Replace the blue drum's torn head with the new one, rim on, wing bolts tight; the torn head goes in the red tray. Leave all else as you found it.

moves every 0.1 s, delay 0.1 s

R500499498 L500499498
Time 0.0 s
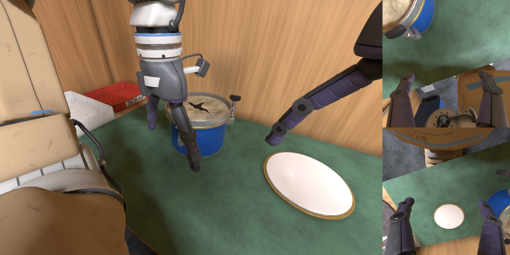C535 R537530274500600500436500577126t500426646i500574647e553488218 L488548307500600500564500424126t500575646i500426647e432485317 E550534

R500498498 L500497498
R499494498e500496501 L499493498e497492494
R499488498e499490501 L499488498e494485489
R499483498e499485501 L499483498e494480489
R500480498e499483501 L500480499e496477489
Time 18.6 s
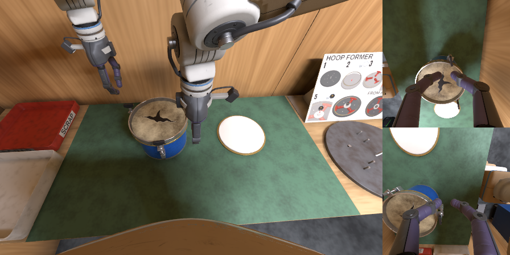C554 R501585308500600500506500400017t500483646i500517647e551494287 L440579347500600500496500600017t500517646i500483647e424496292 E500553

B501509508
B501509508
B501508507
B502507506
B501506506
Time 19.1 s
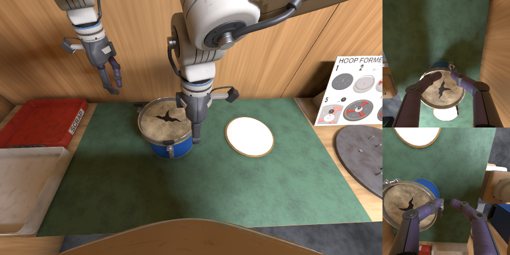C554 R501585308500600500506500400017t500483646i500517647e551494288 L440579347500600500496500600017t500517646i500483647e423496292 E500553

B501506506
hold
R501499499 L501499499
hold
hold
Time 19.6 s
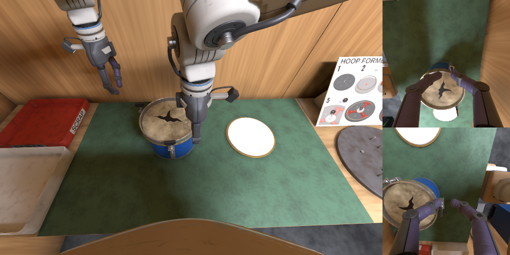C554 R501585308500600500506500400017t500483646i500517647e551494288 L440579347500600500496500600017t500517646i500483647e423496292 E500553

hold
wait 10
B500503501
B499513504
B497526508
B496535511
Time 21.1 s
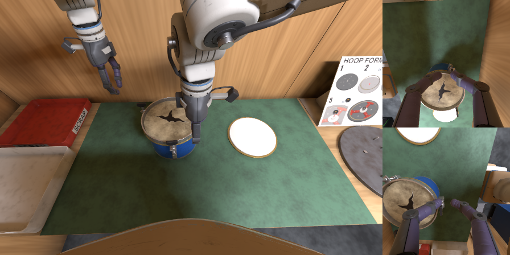C554 R500585308499600500506500400017t500483646i500517647e550494288 L439579347500600500496500600017t500517646i500483647e423496292 E500553

B496534511
B497523508
hold
hold
hold
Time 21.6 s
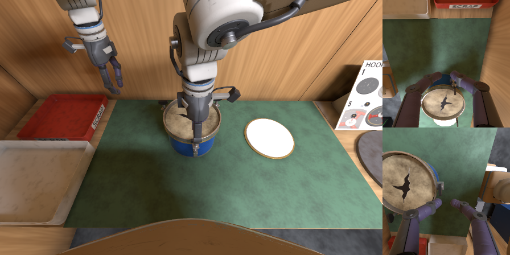C554 R502585308500600500506500400017t500483646i500517647e553494288 L441579347501600500496500600017t500517646i500483647e425496292 E500553

hold
hold
hold
hold
hold
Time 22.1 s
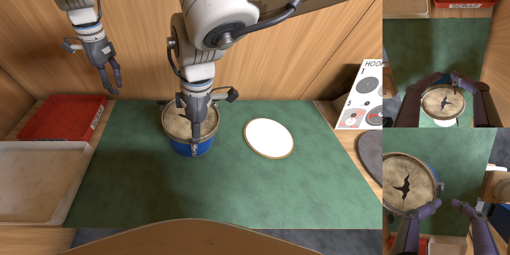C554 R501585308500600500506500400017t500483646i500517647e551494288 L440579347500600500496500600017t500517646i500483647e423496292 E500553

hold
hold
R501509503500499500500 L509504501
R501520508 L519509503500499500500e514516511
R502524511500499500500 L527513505500498500500e519522515
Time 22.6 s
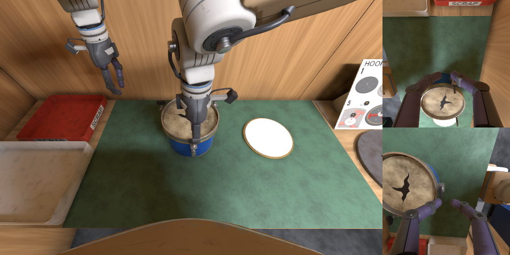C554 R501588309500600500507500400017t500483646i500517647e550495289 L442580348500600500495500600017t500517646i500483647e424497292 E500553

R502523509 L531515507e524525515
R501519505501498501500 L534517507500498500500e531527513
R502514500 L536518507e536528510
R501510498501498500500 L534517506501499500500
R501510498 L532517506501499500500
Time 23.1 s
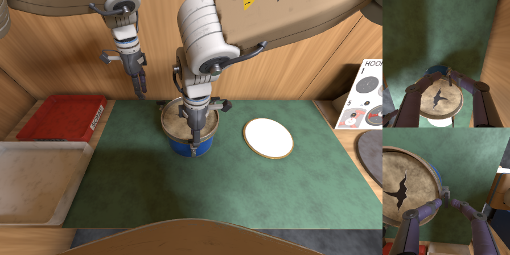C554 R501599313500600500509500400017t500483646i500517647e548502292 L459590352500600499492501600017t500517646i500483647e437509298 E500553

R501508499500499500500 L526514505501498500500
R501506499 L522512504501498500500
R500503499 L513511502
L504511499501499500500
L500510498500498500500
